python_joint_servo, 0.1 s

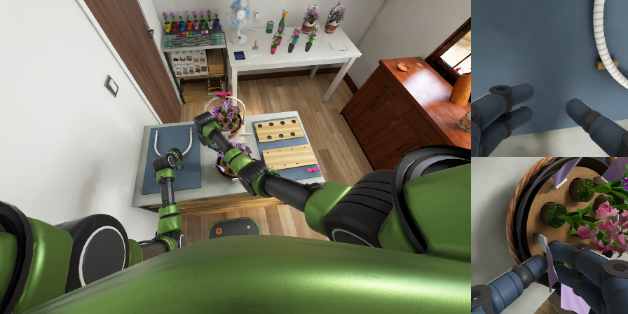R joints -31 31 63 5 -85 151, 545 32 172, -25 -43 -87, -43 -76 49, 2, tips 0 -10 145, 12 8 146, -12 9 147. L joints 9 -6 98 15 -46 156, 526 267 107, 15 2 -99, 98 -15 15, 28, tips 0 23 146, 12 -22 147, -12 -22 147. Torso joints 818. Base. Camera 97 -6 963, 45 -6 -89, -13 -99 0
right.servo_j([-0.542, 0.538, 1.100, 0.092, -1.478, 2.633])
right.gripper.move(0.002)
right.move_thumb(0.000, -0.010, 0.145)
right.move_index(0.012, 0.008, 0.146)
right.move_middle(-0.012, 0.009, 0.147)
left.servo_j([0.150, -0.099, 1.708, 0.268, -0.795, 2.726])
left.gripper.move(0.028)
left.move_thumb(0.000, 0.023, 0.146)
left.move_index(0.012, -0.022, 0.147)
left.move_middle(-0.012, -0.022, 0.147)
torso.move(0.818)
base.move(0.000, 0.000, 0.000)

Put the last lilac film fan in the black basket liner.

right.servo_j([-0.540, 0.546, 1.068, 0.095, -1.458, 2.629])
right.gripper.move(0.000)
right.move_thumb(0.000, -0.003, 0.141)
right.move_index(0.012, 0.002, 0.144)
right.move_middle(-0.012, 0.002, 0.144)
left.move_middle(-0.012, -0.022, 0.146)
